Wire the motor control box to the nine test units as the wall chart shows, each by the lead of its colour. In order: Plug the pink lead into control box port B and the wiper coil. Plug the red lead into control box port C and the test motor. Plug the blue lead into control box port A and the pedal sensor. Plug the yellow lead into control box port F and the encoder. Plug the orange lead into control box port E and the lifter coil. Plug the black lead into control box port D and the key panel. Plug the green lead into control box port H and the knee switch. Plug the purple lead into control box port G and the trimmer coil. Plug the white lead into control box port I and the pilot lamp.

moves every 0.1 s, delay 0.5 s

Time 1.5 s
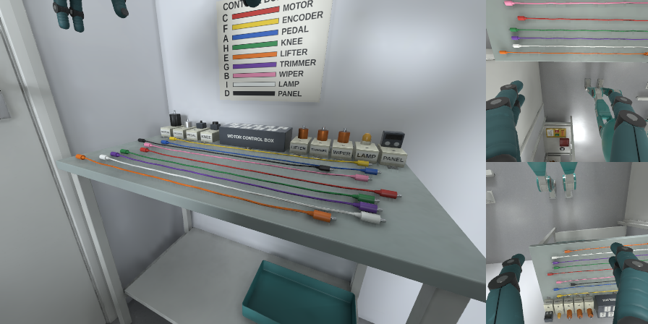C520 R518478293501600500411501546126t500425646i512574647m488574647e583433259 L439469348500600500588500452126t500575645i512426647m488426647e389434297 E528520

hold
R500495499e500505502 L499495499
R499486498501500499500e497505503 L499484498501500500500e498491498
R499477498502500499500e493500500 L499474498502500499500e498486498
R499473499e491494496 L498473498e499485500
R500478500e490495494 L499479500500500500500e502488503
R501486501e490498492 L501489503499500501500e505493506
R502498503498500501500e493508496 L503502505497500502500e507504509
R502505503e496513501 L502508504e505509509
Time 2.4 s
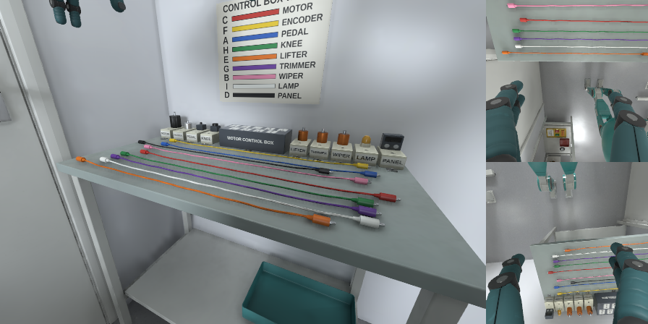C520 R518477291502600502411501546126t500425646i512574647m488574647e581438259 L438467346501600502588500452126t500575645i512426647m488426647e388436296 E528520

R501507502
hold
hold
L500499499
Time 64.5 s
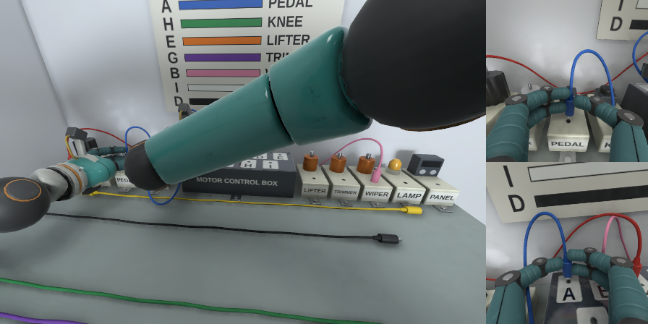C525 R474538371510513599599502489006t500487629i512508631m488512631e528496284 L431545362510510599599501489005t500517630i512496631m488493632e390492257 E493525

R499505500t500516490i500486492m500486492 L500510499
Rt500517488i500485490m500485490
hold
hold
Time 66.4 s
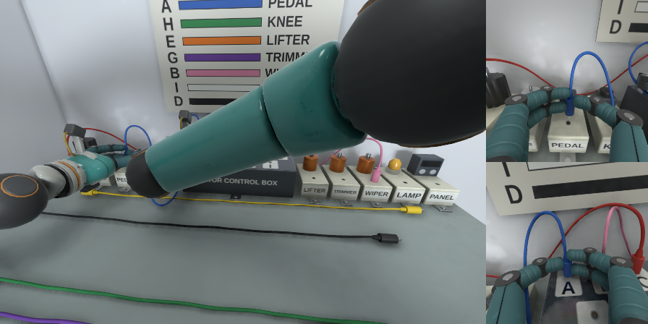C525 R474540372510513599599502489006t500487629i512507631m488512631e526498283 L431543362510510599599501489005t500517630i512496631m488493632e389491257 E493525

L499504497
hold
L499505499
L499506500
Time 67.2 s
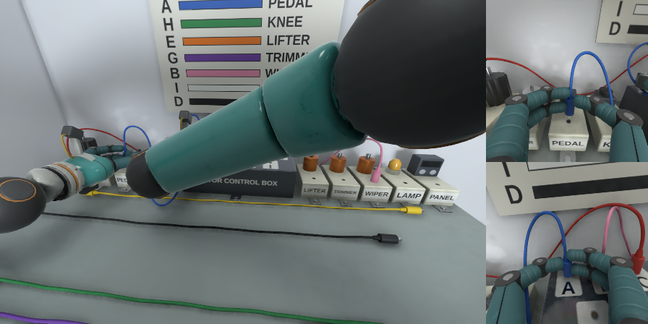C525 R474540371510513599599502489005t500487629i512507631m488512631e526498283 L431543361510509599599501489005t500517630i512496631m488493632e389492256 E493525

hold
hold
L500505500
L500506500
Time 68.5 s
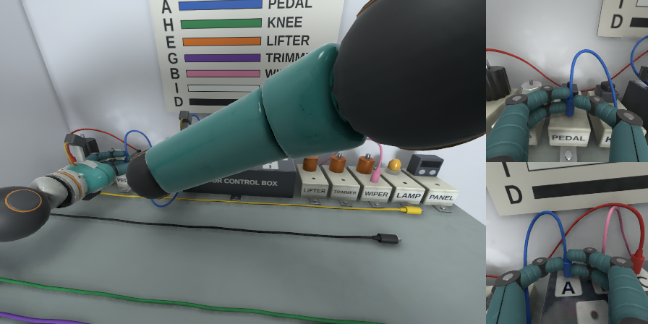C525 R474541372510512599599503489005t500487629i512507631m488512631e526499283 L431547362510509599599501490005t500517630i512496631m488493632e390495256 E493525

hold
R499506500 L500508499
R499503500 L500503499
R500501500 L500501500
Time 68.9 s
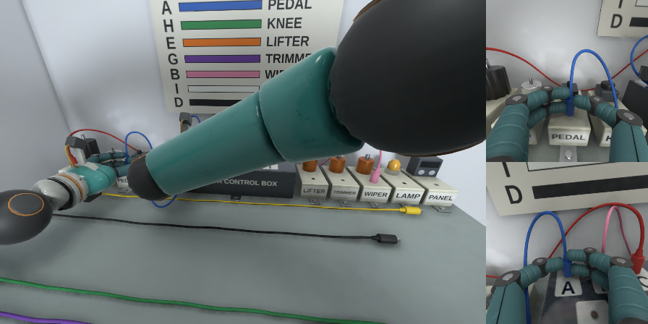C525 R474541372510512599599503489005t500487629i512507631m488512631e525500282 L431548362510508599599501490005t500517630i512496631m488493633e391496257 E493525

R500499500 L500499500
hold
Li500516489m500519487
hold
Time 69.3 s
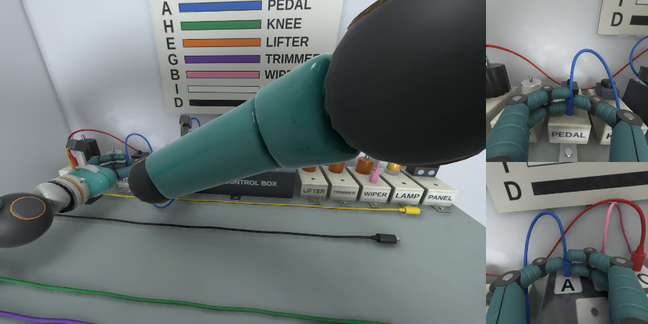C525 R474542372510512599599502489006t500487629i512507631m488512631e525500282 L431548362510508599599500490005t500517630i512496631m488493633e390496257 E493525

Rt500514491i500488493m500487493
Rt500512493i500489494m500489494 Lt500480487m500518488
Rt500509495i500494496m500492496 Lt500485491i500509493m500512491
R500501500t500501498i500503498m500499498 L500501499t500495497i500495497m500499496
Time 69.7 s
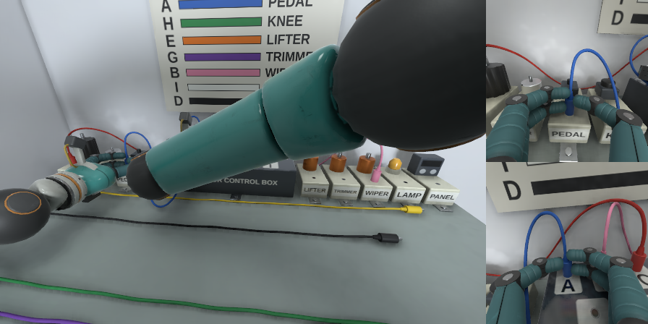C525 R474541371510513599599502489005t500487629i512507631m488512631e526499283 L431548361510509599599500490005t500517630i512496631m488493633e390495256 E493525

Rt500496500i500509499m500504499 Lt500503499i500488499m500489498
Rt500495500i500509499m500505499 Lt500504499i500487499m500488498
Rt500495501i500508501 Lt500506500i500487501m500488499
R500506498i500503501 Lt500503500i500493501m500495500
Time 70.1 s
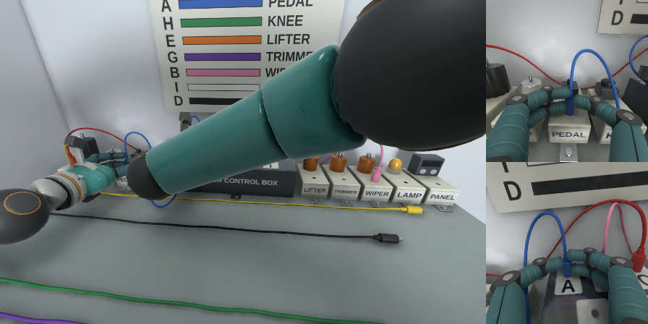C525 R474541371510513599599502489006t500487629i512507631m488512631e526499282 L431548361510509599599501489005t500517631i512496631m488493633e390495256 E493525

R499503492t500499500m500501500 L500503497
R499499484 L499501493
R500492474500498502500 L498499488t500499500
R502488467499495504500 L499498485m500501500
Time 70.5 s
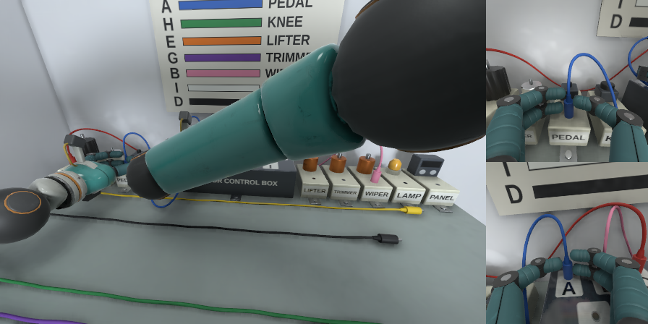C525 R474541372510512599599503490015t500483629i512515630m488516630e526499282 L431547361510508599599501490017t500519629i512486630m488484630e390495256 E493525

R507487469497491507500 L499497486
R511487474496486510500 L499497488
R514487478495483513500 L499496489
R520488477492480516500 L500494488495504499500e489484494
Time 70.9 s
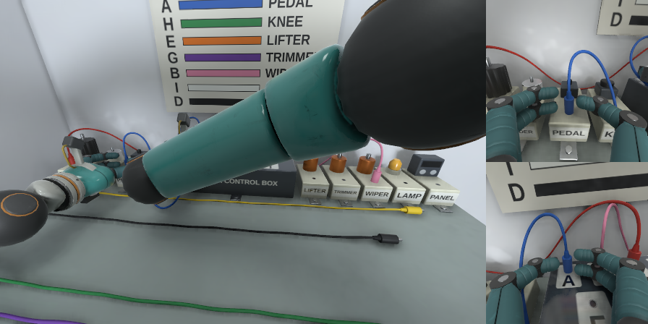C525 R474541368510513599599502490019t500481629i512517631m488517630e528498283 L431547360510509599599501490023t500521629i512481631m488480630e389495255 E493525

R527488474490477519500 L499492487490508498500e484472491
R534489474487475520500 L498488487483513496500
R539492475484475520500 L498488487476516495500
R542494477480476519500 L497487488472518496500
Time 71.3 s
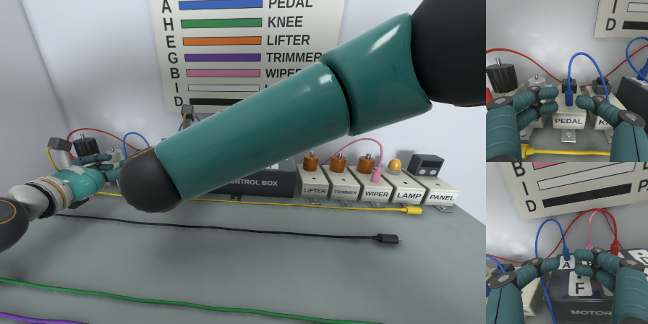C525 R477535354491517598599515506018t500481629i512517631m488517630e551490294 L430546353510509599599501490022t500520629i512481631m488481630e385493251 E493525

R545497479477477518500 L497488487470519496500
R549499481475480516500 L496487486470517497500
R553501482473483513500 L494488485470514499500
R558503484471486508500 L491489484470511501500
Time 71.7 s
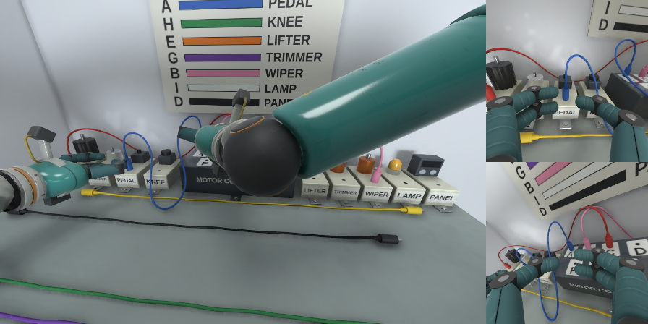C525 R488530343455526585584543532018t500482629i512517631m488517630e587482292 L430542348525526593597494476022t500520629i512481631m488481630e377477246 E493525

R562506486469488504500 L487491483471508503500
R563506488470491499500 L482496487474504505500
R564507490473494493500 L477501494477500508500
R563508493477496486500 L477506502481497510500
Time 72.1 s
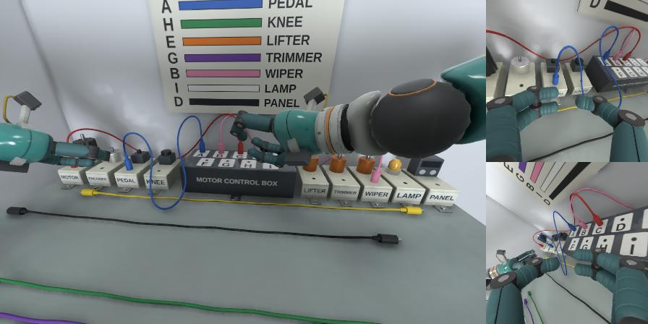C525 R507529333425534557559574533018t500482629i512517631m488517630e617476276 L429537341548559565588475459022t500520629i512481631m488481630e376461245 E493525

R562510494480497481500 L481510509484495512500
R561512496484498475500 L486514514486494514500
R561515499488499469500 L490515516489493516500
R557517502493499465500 L493516515491493516500
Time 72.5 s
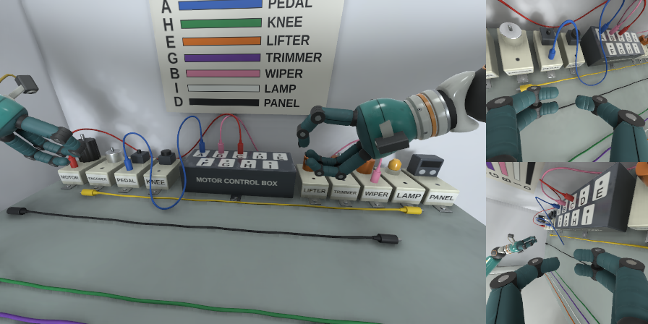C525 R529531327417548530553584510018t500482629i512517631m488517630e627470265 L424535334550579535585464462022t500520629i512481631m488481630e379454248 E493525

R551519504496498464500 L496516514493494516500
R542520506499498466500 L499515512495495514500
R534520508501498470500 L500513510497496512500
R523517509502498477500 L500510507498497509500
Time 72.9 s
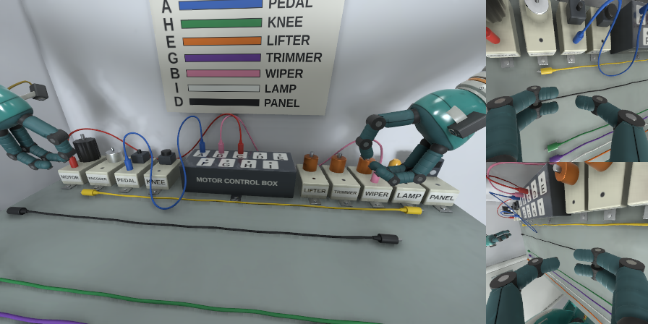C525 R558536323437577508576564490018t500482629i512517631m488517630e627455262 L415540337531594515594473478022t500520629i512481631m488481630e392453262 E493525

R515514508502499483500 L501508505498499506500
R508509505501499490500e489498511 L501505502499499504500e505507504
hold
hold
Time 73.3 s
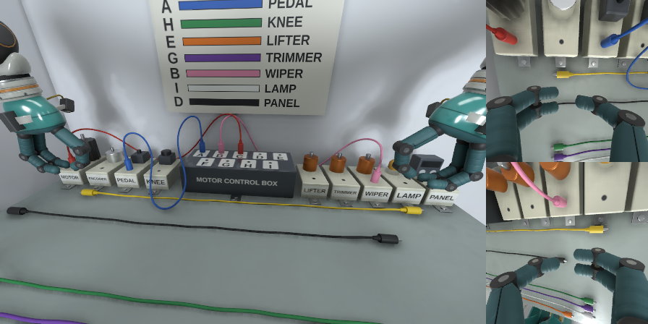C525 R579545325479598503597521490018t500482629i512517631m488517630e622451267 L413547342509599507599492488022t500520629i512481631m488481630e404456271 E493525

L500500500
hold
hold
R496506502t500498500i500502500m500502500 L505505502
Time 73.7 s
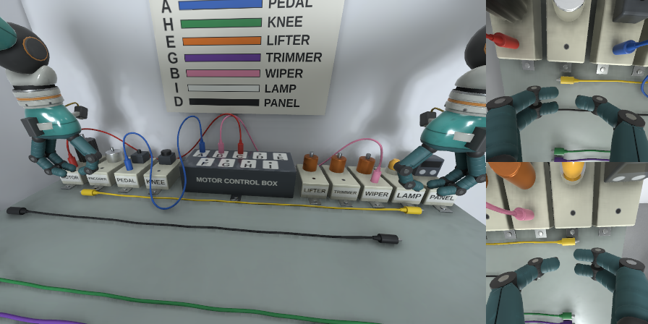C525 R585550327499600505600501492018t500482629i512517631m488517630e618451272 L413549344501600505600500490022t500520629i512481631m488481630e408459274 E493525

R491512505 L510511504
R489518507500501499500 L514517505
R490520507 L514520505
R493518504 L509519504
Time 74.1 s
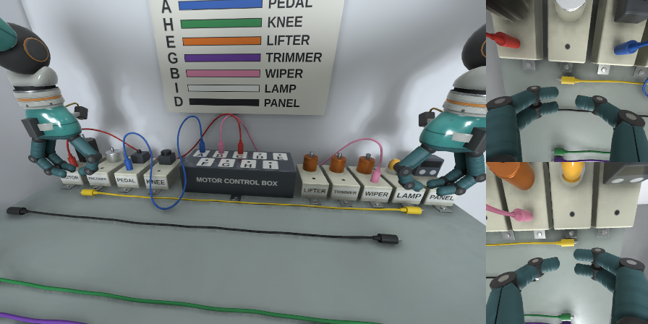C525 R585550328500600505600500493018t500482629i512517631m488517630e618450272 L412549344500600505600500490022t500520629i512481631m488481630e407459273 E493525

R496515502 L504516501500501500500
R499511501 L501511500
R500509500 L500509500
R500506500 L500506500
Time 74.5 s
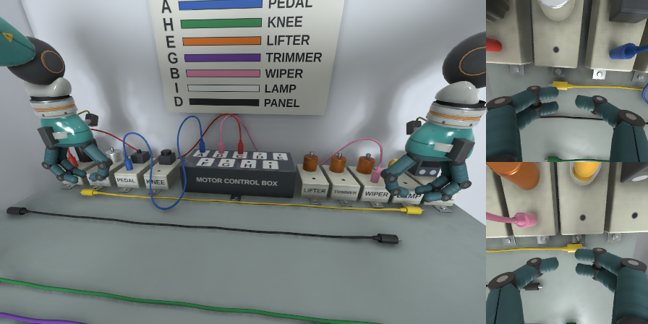C525 R581557330501600505600500492022t500480629i512519631m488519630e614454277 L418556346500600505600500490022t500520629i512481631m488481630e412464276 E493525

R500503499
R500502497 L500502497
R500501494 L499501495
R499501490 L499500491
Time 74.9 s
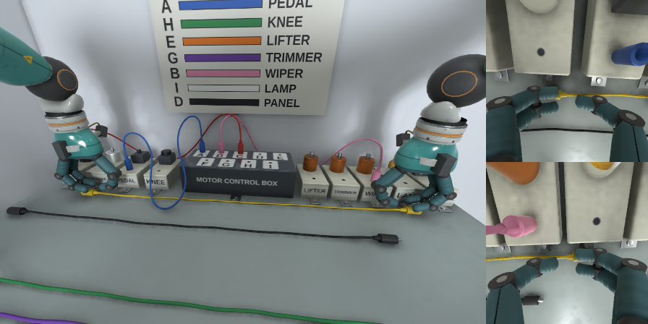C525 R580562331501600505600500492022t500480629i512519631m488519630e612457279 L419561346500600505599500490022t500520629i512481631m488481630e413469277 E493525

R499501487i500501501m500500501 L499500489
R499501485 L499500487
R499501485 L499500488m500500501
R499501488 L499500490
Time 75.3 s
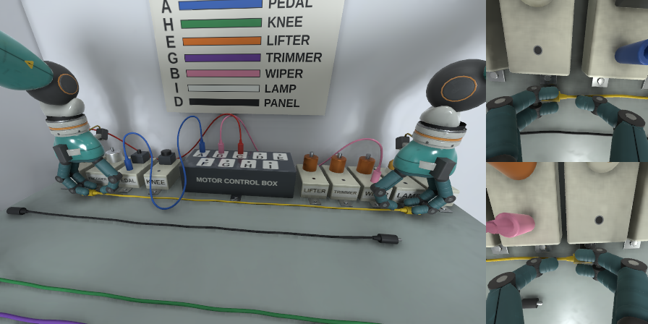C525 R580563330501600505600500492022t500480629i512518630m488519630e612458279 L419562346500600505599500490022t500520629i512481631m488481630e413469277 E493525

R499500492 L499500493m500499501
R500497496i500502502 L500497496
R501493499500499500500 L500492499500501500500
R501487500499493500500 L498486501499507500500
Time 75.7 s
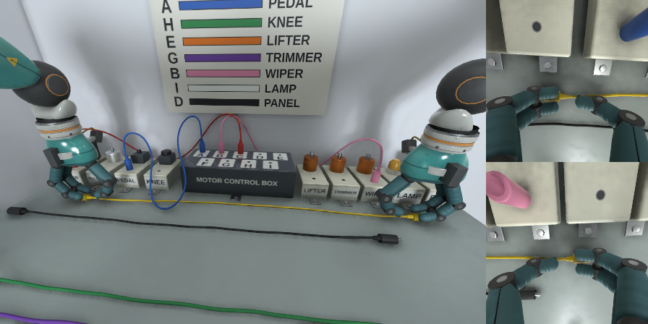C525 R580563325501600505600500492022t500479629i512518630m488519631e614457277 L418562341500600505599500490022t500520629i512481631m488481630e410465275 E493525

R502483499498485499500i500500499e501489496 L497483501498515501500
R504485499497473497500 L496486500497527503500
R505489499495463496500 L495489499496537505500e503496501
R506494498494459495500 L494494499495541506500e503498502
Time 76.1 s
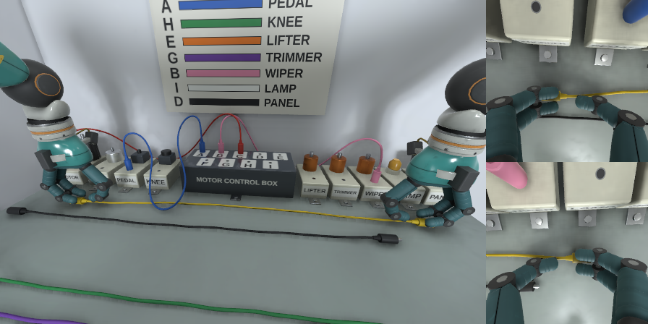C525 R580562322501600505600499492023t500479629i512519631m488519631e616455275 L418561338500600505599501489022t500520629i512481631m488481631e407461273 E493525

R505494498495458495500 L494494500495542506500e502499502
R506495498495458496500 L494495499495542505500
R507494498494458496500 L493493500496542505500
R508496497494458495500e498497501 L492496499496542505500
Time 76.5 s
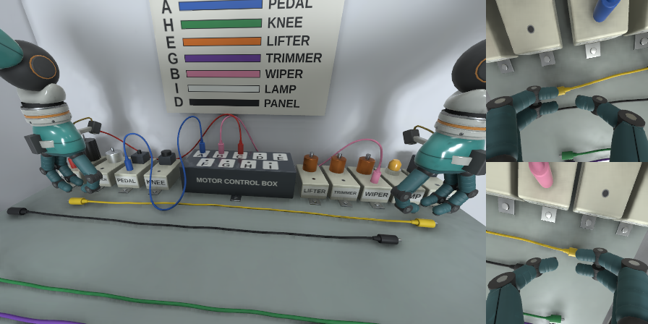C525 R581556321503600502598497522023t500479629i512519631m488519631e617452274 L417555338498600502592503460022t500520629i512481631m488481631e406459273 E493525

R508497497495459495500e498496500 L492498498495541505500
R507498497496465496500e500497499 L492498498496534505500
R506498497497474497500 L493497499497526503500
R504500498498486498500 L496501499498515502500
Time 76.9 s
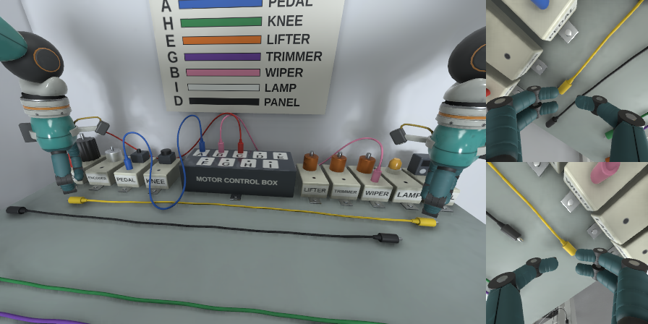C525 R584553320509600498566495575023t500479629i512519630m488519631e616451274 L414552338490600500551505414022t500520629i512481631m488481631e407458273 E493525

R502499500499495500500
hold
hold
R495505502500501500500 L504505501
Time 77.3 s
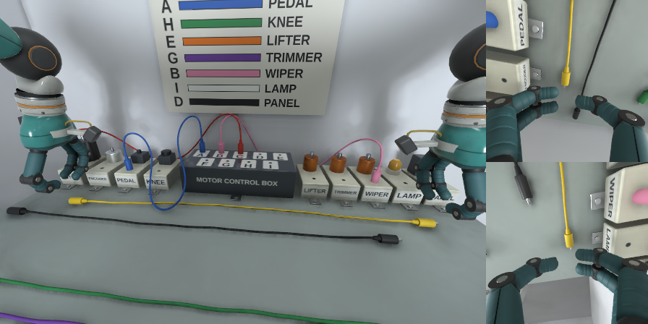C525 R587552319516599499517499599023t500479629i512519630m488519631e616450274 L410551337483599501498501400022t500520629i512481631m488481631e406457272 E493525

R491510504 L508510502500499500500
R489517506 L510517503500498500500
R489519507500501500500 L511520503
R492519504 L507519502500499500500
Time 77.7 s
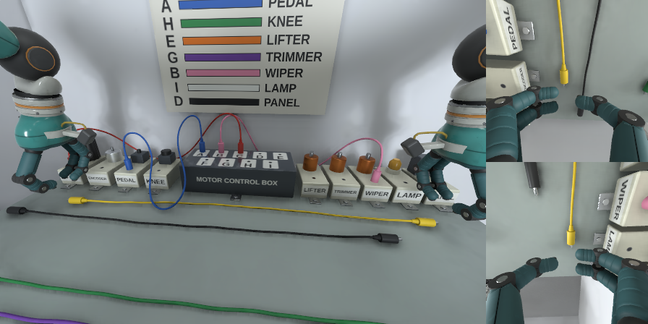C525 R588552319517599499508500600023t500479629i512519630m488519631e617450273 L409551337482598502490500401022t500520629i512481631m488481631e405457272 E493525

R497515502 L503514501
R499511500 L500511500
R500509500 L501509500
R500508500 L500508500
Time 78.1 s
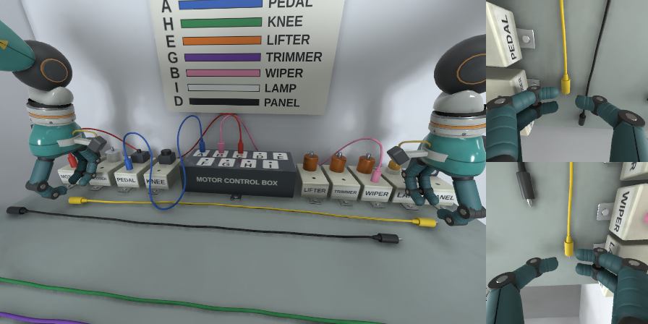C525 R584558321517598498509500600022t500479629i512519630m488519631e612454278 L413557338482598501491500400022t500520629i512481631m488481631e408462274 E493525

R500506500 L500506500
R500503500 L500504500
Ri500500501
hold
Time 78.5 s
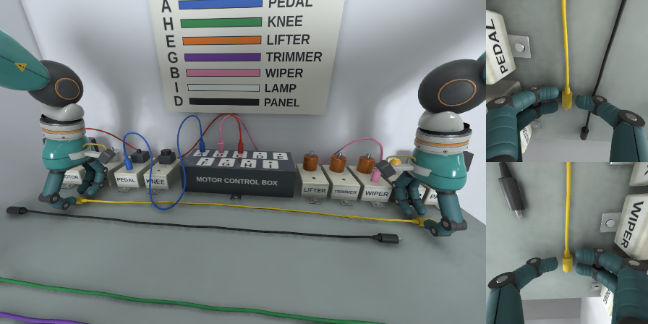C525 R583563321517598498510500600022t500479629i512519630m488519631e610457280 L414562339482598501492500400022t500520629i512481631m488481631e410466275 E493525

hold
Rt500505500i500496501m500494499 Lt500495500i500504500m500506499
hold
Li500504501
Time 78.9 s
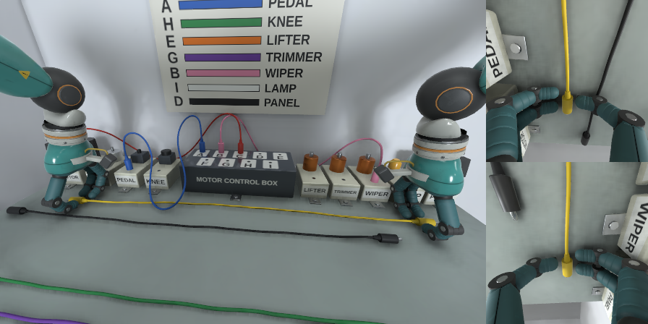C525 R583565321517599498510500600022t500479629i512519629m488519631e610458281 L414564339483598502492500400022t500520629i512481630m488481631e410467275 E493525

Rt500503500i500497501m500495500 Lt500497500i500504501m500505500
Rt500503500i500497501m500495500 Lt500497500i500504501m500505500
Rt500498500i500497501m500500501 Lt500500501i500504501m500502500
Ri500497501m500501500 Lt500502500i500504501m500499500
Ri500496501 Lt500500499i500499500m500501499
Lt500493495i500503498m500506497
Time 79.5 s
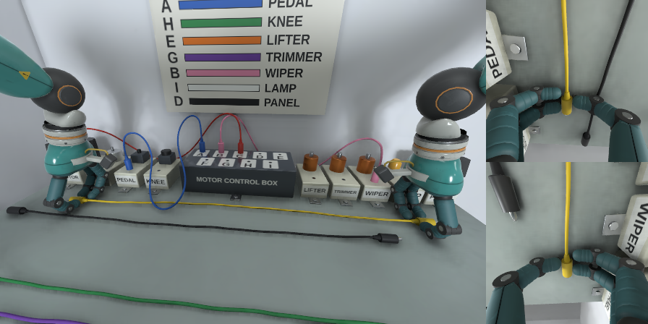C525 R583565321517599498510500600013t500484629i512515629m488514630e610458281 L414564339483598502492500400013t500515629i512485630m488486630e410467275 E493525

Ri500496501 Lt500486491i500507495m500511494
Ri500496501 Lt500483489i500512493m500514492
Lm500514492
Rt500502500i500501501m500499500 Li500512494
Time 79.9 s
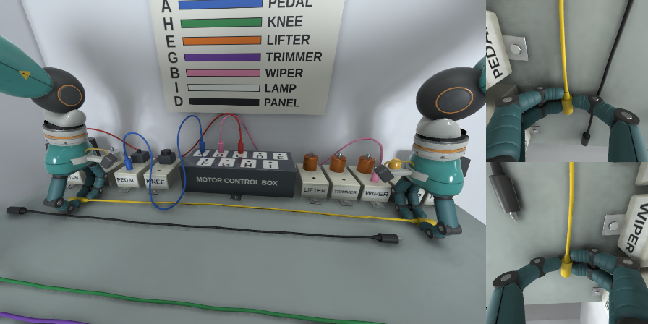C525 R583565321517599498510500600012t500483629i512512629m488513631e610458281 L414564339483598502492500400011t500516630i512489630m488487631e410467275 E493525

R500502499t500509496i500497498m500494497 Lt500484490
Rt500515492i500492495m500489494
Rt500518489i500488493m500486492 Li500512494
Ri500487493m500486492
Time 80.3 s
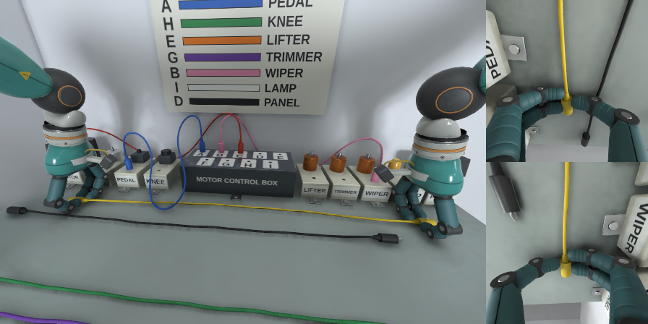C525 R583565322517599498510500600011t500482629i512508630m488513631e610458281 L414564339483598501492500400007t500513628i512490629m488488630e410467275 E493525

hold
hold
Rt500516490
hold
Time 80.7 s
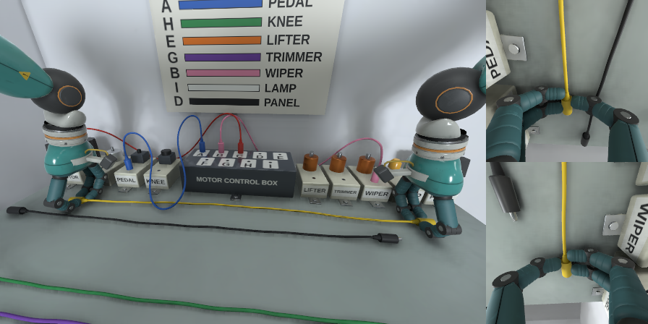C525 R583565321517599498510500600007t500486628i512508629m488512630e610458281 L414564339482598501492500400006t500512629i512490629m488488630e410467275 E493525

hold
hold
hold
hold
R500495499 L500498500
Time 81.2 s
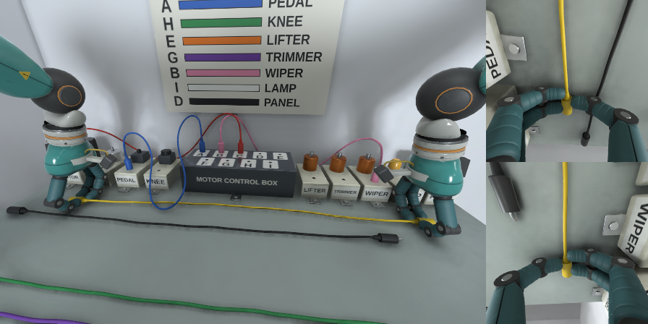C525 R583565321517599498510500600006t500487628i512508629m488512630e610458281 L414564339483598501492500400006t500512629i512490629m488488630e410467275 E493525

R498488498501499500500 L500495500
R494479496504496504500t500515491i500487493m500487493 L499490499502498498500m500515492e495487497
R490474493507493508500t500511494i500490495m500489495 L499486497505496495500e486482492
R485472492510490512500 L498484495511493490500e471478482
R479473491511489515500t500512493i500489495m500488494 L497485493517490484500e460477472
R476475492510490517500t500514491i500487493m500487493 L496486491520488482500e457479466
R475477493509490517500t500516490i500486493m500486492 L497485491520488482500e461483465
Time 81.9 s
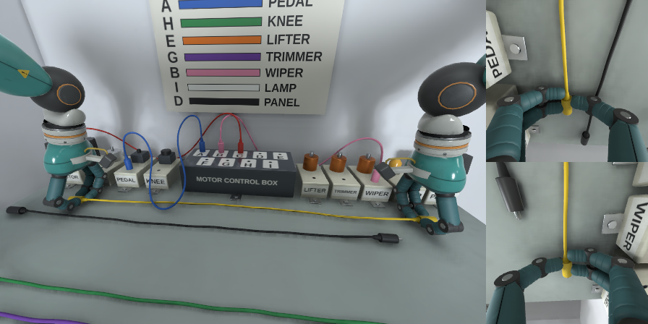C525 R582561321516599500508499600006t500487628i512508629m488512630e613455278 L414562338483598502492500400006t500512629i512490629m488488630e409465275 E493525

R478481495507492516500t500517489i500485491m500485491 L498488491517490484500e469488470
R482484497505494514500t500516490i500487492m500486492 L497489493514492487500
R486489498503496511500t500514491i500488493m500487493 L498493494511494490500
R490492499502498508500t500513493i500489494m500489494 L499494496508496493500
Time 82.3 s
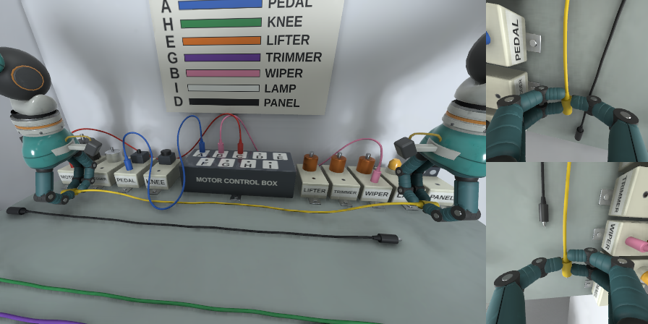C525 R576551318500599514497486599006t500486629i512508630m488511631e620450269 L413557337496599516503516401006t500512629i512490629m488488630e399458268 E493525

R495496500 L499498497e493501492
L499499499501500499500
L500501500
R500500500500500501500
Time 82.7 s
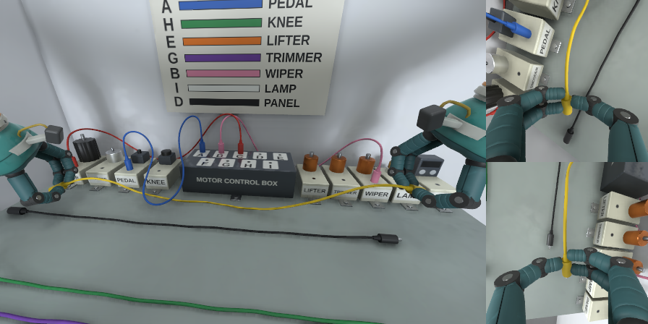C525 R565542316475594523490474596006t500486629i512508630m488511631e627448260 L413551334513590541524537410006t500512629i512490629m488488630e385451255 E493525

hold
L500500500
hold
R499500502 L499500502 B499500500
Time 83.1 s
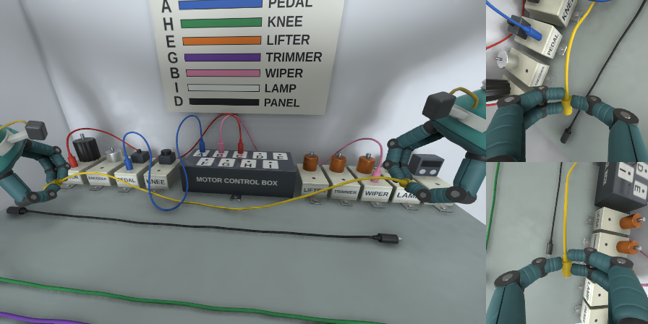C525 R562540316468592524490472595006t500486629i512508631m488511631e628448258 L412549333517586548530542414006t500512629i512490629m488488630e382451251 E493525

R498500504 L498500504 B496499500
R497500506 L497500506 B493498500
R496500508 L496499508 B491497500
R495500510e492499511 L494500509 B489496500
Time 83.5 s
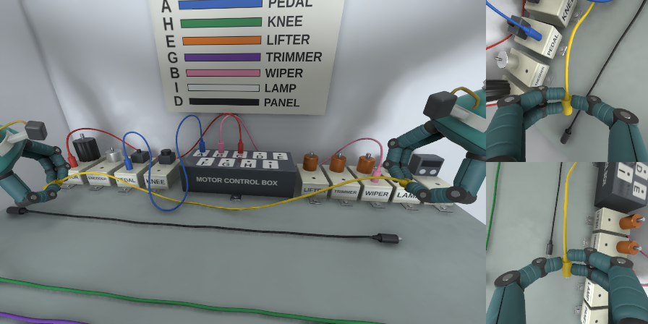C525 R562540316467591524491471595006t500486629i512508631m488511631e628448258 L412549333517586548530542414006t500512629i512490629m488488630e382451251 E493525

R494500512e491499512 L493500512 B487495500
R494500513e492500511 L493500513 B486495499
R494499513 L494500513 B486496499
R493499513 L494500512 B487496500
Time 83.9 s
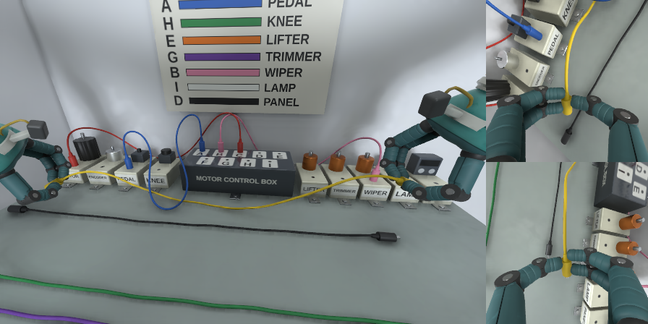C525 R562540318467591524491471595006t500486629i512508631m488511631e627448260 L411549335517586548530542414006t500512629i512490629m488488630e382453251 E493525

R493500513 L493501512 B487496500
R494501512 L494501512 B488496500
R496500509 L496500510501499501500 B490496499
R497500507 L496500507 B492497500
